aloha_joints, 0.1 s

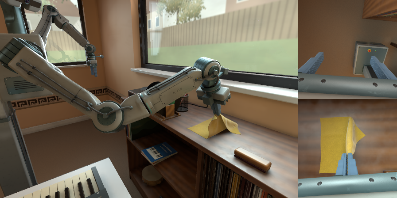R joints 44 43 66 43 -89 -22, 706 -626 107, 47 4 -88, 11 -99 1, 2. L joints -23 143 123 126 -43 29, 450 378 182, 0 0 -100, 0 -100 0, 110. Torso joints 692. Camera 165 -982 355, 49 82 -30, 85 -53 -3
[-0.400, 2.496, 2.151, 2.195, -0.753, 0.504, 1.00, 0.776, 0.757, 1.155, 0.756, -1.560, -0.382, 0.02, 0.692]

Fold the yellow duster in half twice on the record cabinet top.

[-0.400, 2.495, 2.152, 2.194, -0.753, 0.505, 1.00, 0.777, 0.757, 1.154, 0.756, -1.560, -0.383, 0.00, 0.692]
